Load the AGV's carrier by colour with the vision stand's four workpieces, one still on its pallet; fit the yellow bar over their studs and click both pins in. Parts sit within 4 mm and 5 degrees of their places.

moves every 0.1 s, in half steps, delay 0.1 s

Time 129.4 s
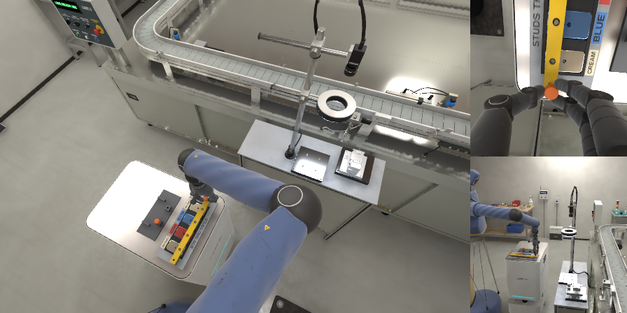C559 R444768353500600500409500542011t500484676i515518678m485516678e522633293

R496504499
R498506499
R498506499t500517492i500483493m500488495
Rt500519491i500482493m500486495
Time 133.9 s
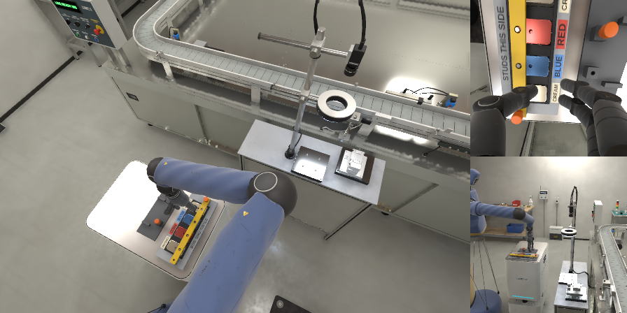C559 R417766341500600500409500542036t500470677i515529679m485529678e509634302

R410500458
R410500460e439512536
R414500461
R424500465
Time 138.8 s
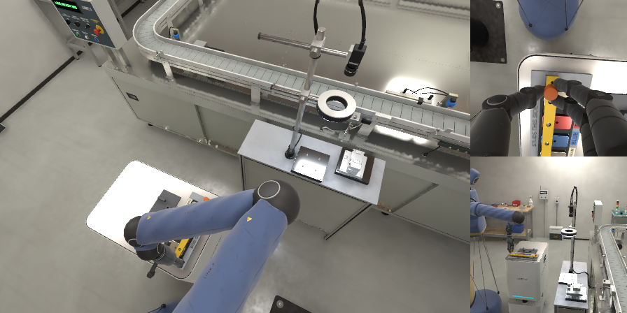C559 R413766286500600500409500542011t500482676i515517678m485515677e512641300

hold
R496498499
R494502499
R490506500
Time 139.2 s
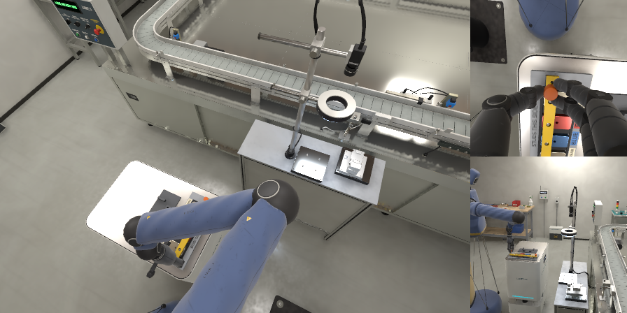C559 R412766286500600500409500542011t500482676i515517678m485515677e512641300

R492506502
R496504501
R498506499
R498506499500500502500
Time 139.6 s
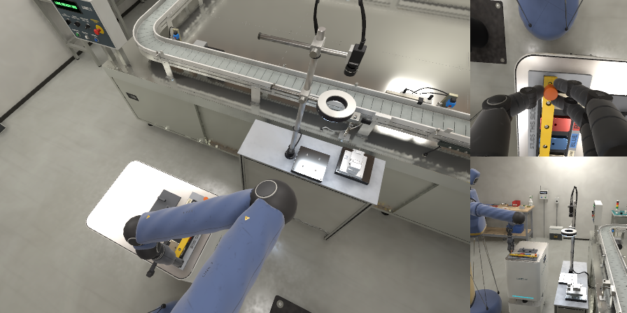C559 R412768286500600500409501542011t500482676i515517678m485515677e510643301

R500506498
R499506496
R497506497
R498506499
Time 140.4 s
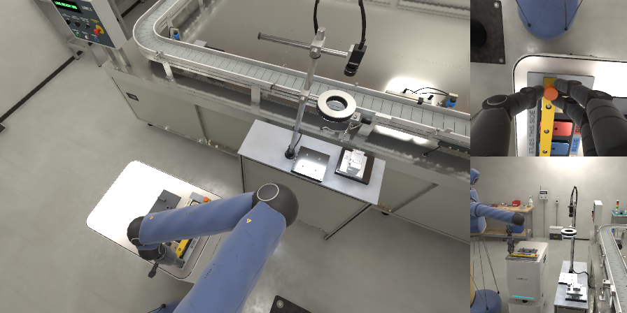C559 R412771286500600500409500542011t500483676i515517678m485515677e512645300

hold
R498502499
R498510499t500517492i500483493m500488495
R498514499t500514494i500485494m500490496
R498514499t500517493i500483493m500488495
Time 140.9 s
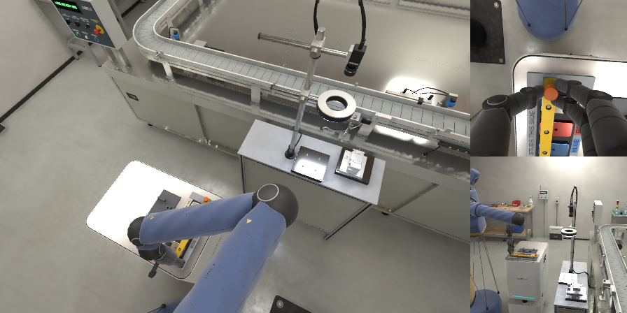C559 R412772286500600500409500542010t500483675i515517678m485514677e512646300

R498514499t500519492i500482493m500487495
R498514499t500521491i500481492m500486494
R498506499
R498500499
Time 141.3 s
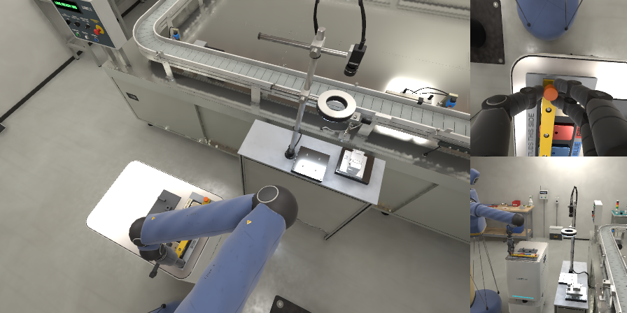C559 R412773286499600500409500542010t500483675i515517678m485514676e512648299

R498498499
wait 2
R498496499
hold
R498496499t500518492i500483493m500488495
Rt500517493i500484494m500489496
Rt500515494i500485495m500491497
Rt500517493i500484494m500489496
R498496499t500511496i500489496m500493497
Rt500504499i500496499m500497499
Rt500499500i500501500m500501500
Rt500498500i500502500m500502500
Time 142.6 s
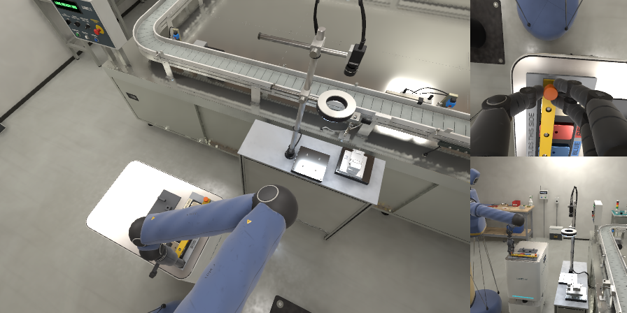C559 R412773286499600500409500542012t500481676i515518678m485515677e512648300

Rt500497500i500503500m500503500
Rt500496500i500504500m500504500
Rt500491500i500510499m500512500
Ri500508499
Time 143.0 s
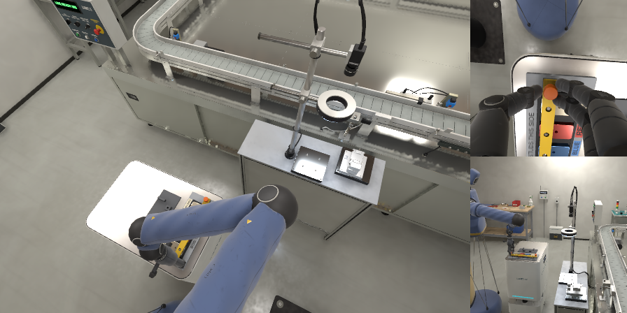C559 R412773286499600500409500542020t500477676i515522678m485519677e512647300

Ri500505500m500507501
Rm500503501
hold
hold
R498472499e500476500
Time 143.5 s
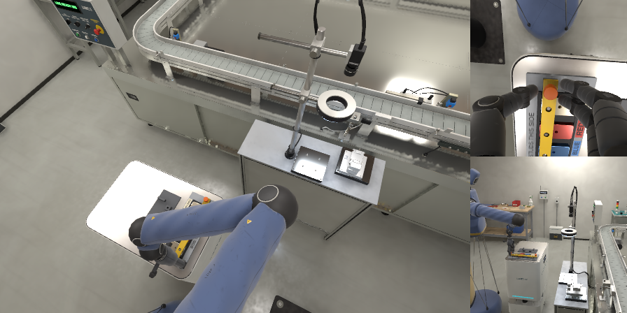C559 R412773286499600500409500542035t500470676i515529678m485528678e512647300

R498446499500500498500
R499430504
R505424511
R512424522
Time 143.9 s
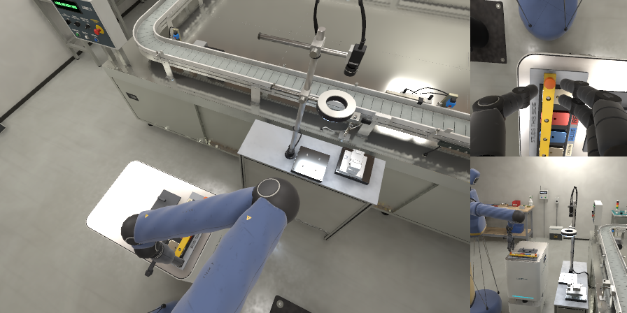C559 R412761287500600500409500542035t500470676i515529678m485528678e512639301

R514428532
R512442532e514424488
R509458527e508420492
R504474516e508452492
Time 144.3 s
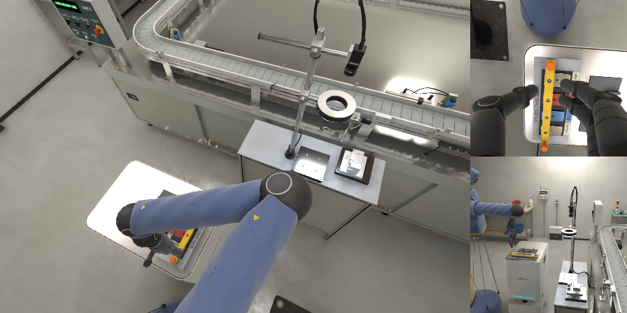C559 R415747294500600500409500542035t500470676i515529678m485528678e515625298

Re507486494
hold
hold
hold
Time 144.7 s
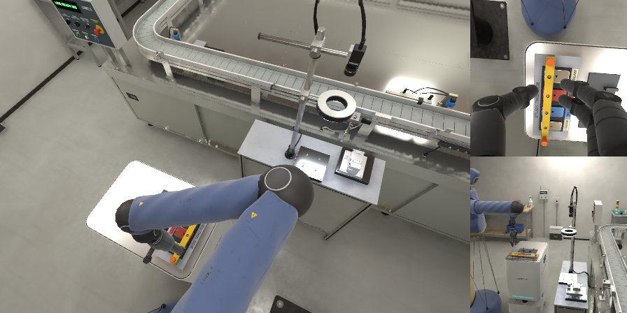C559 R416745295500600499409500542035t500470676i515529678m485528678e515618298

hold
hold
hold
hold
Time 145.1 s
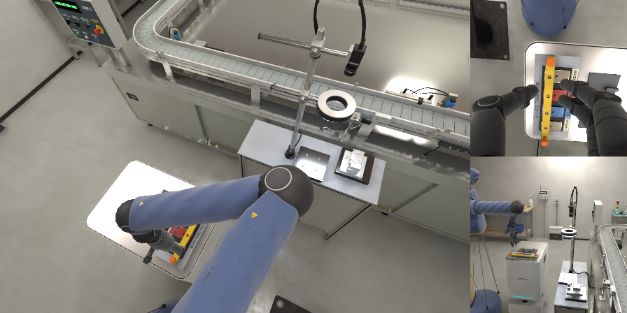C559 R416745295500600499409500542035t500470676i515529678m485528678e515618298

hold
hold
hold
hold
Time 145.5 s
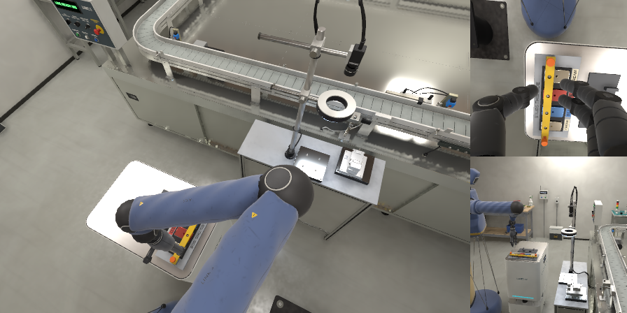C559 R416745295500600499409500542035t500470676i515529678m485528678e515618298

done
